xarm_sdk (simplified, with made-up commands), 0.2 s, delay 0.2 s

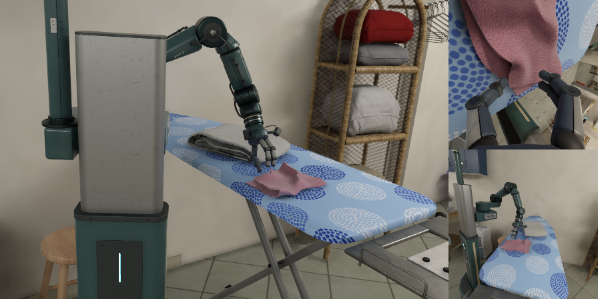R 130 -392 949, -50 -24 -83, -75 -36 56, 47, tips 0 -31 122, 10 30 123, -10 30 123. Camera -1167 -163 1385, 95 -8 -29, -6 -100 6
arm.set_servo_cartesian([130.5, -391.7, 949.1, 146.0, 0.2, -64.1])
arm.set_gripper_position(374)
arm.move_thumb(0.0, -31.1, 121.8)
arm.move_index(9.7, 29.9, 123.2)
arm.move_middle(-9.7, 29.9, 123.0)

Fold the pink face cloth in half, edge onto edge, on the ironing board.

arm.set_servo_cartesian([129.4, -395.3, 935.0, 145.2, 0.0, -63.8])
arm.set_gripper_position(376)
arm.move_thumb(0.0, -31.3, 121.8)
arm.move_index(9.7, 30.6, 123.1)
arm.move_middle(-9.7, 29.8, 123.0)
